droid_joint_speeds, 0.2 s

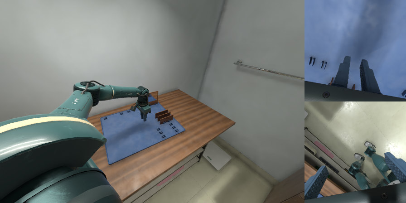R joints -19 130 36 113 -51 85 90, 367 -277 421, 0 -1 -100, -76 -65 1, 110. L joints 76 60 -97 67 -89 70 -6, 496 472 96, 0 0 -100, 23 97 0, 20. Torso joints 456. Base. Head 40 34. Camera 94 58 623, 64 53 -56, 64 -77 0

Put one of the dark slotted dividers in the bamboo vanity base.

[0.01, -0.02, -0.01, 0.01, -0.01, 0.01, 0.00, 0.00, 0.01, 0.01, 0.00, 0.03, -0.01, 0.00, 0.02, 0.82, 0.000, 0.153, -0.005, -0.31, 0.00, 0.00]
